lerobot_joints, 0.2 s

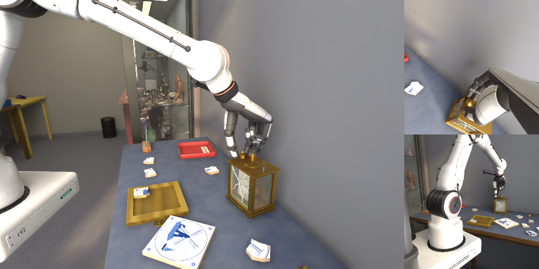R joints -8 24 92 14 37 -45, 727 163 157, -2 1 -100, 89 46 -1, 26, tips 22 43 177, 33 90 178, 9 90 178, -14 57 91, -31 56 81. Torso joints 508. Base. Camera 627 -439 398, -4 95 -30, 100 4 -1
{"j1.pos": -8.1, "j2.pos": 24.2, "j3.pos": 91.8, "j4.pos": 14.1, "j5.pos": 36.6, "j6.pos": -45.0, "grip.pos": 19, "thumb_x.pos": 21.6, "thumb_y.pos": 42.7, "thumb_z.pos": 176.7, "index_x.pos": 33.5, "index_y.pos": 90.2, "index_z.pos": 178.5, "middle_x.pos": 8.9, "middle_y.pos": 89.7, "middle_z.pos": 177.6, "ring_x.pos": -14.0, "ring_y.pos": 57.0, "ring_z.pos": 90.6, "little_x.pos": -31.1, "little_y.pos": 56.4, "little_z.pos": 80.8, "t1.pos": 507.6, "forward.pos": 0.0, "left.pos": 0.0, "turn_left.pos": 0.0}

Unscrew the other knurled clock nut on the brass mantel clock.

{"j1.pos": -10.6, "j2.pos": 22.7, "j3.pos": 93.9, "j4.pos": 1.0, "j5.pos": 31.8, "j6.pos": -21.6, "grip.pos": 19, "thumb_x.pos": 21.7, "thumb_y.pos": 42.5, "thumb_z.pos": 176.7, "index_x.pos": 33.2, "index_y.pos": 90.0, "index_z.pos": 178.5, "middle_x.pos": 8.8, "middle_y.pos": 89.7, "middle_z.pos": 177.6, "ring_x.pos": -14.0, "ring_y.pos": 57.0, "ring_z.pos": 93.6, "little_x.pos": -29.7, "little_y.pos": 56.1, "little_z.pos": 82.1, "t1.pos": 507.6, "forward.pos": 0.0, "left.pos": 0.0, "turn_left.pos": 0.0}
